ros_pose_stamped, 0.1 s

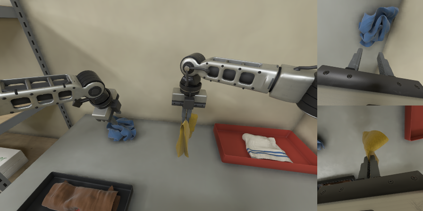R 530 -153 197, 3 0 -100, -26 -97 0, 4. L 595 120 181, 45 -12 -88, 85 -22 47, 39. Base. Head -6 32. Camera 129 -9 513, 85 -8 -52, -10 -100 0
right_pose: {position: {x: 0.5296, y: -0.1526, z: 0.1969}, orientation: {x: 0.991, y: -0.130, z: 0.017, w: 0.000}}
right_gripper: {position: 0.0036}
left_pose: {position: {x: 0.5946, y: 0.1198, z: 0.1809}, orientation: {x: 0.768, y: 0.593, z: 0.147, w: 0.193}}
left_gripper: {position: 0.0395}
base: {forward: 0.0000, left: 0.0000, turn_left: 0.000}
head: {pan: -0.100, tilt: 0.552}

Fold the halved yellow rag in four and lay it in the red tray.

right_pose: {position: {x: 0.5294, y: -0.1527, z: 0.1972}, orientation: {x: 0.991, y: -0.130, z: 0.016, w: 0.001}}
right_gripper: {position: 0.0035}
left_pose: {position: {x: 0.5944, y: 0.1199, z: 0.1805}, orientation: {x: 0.768, y: 0.593, z: 0.147, w: 0.193}}
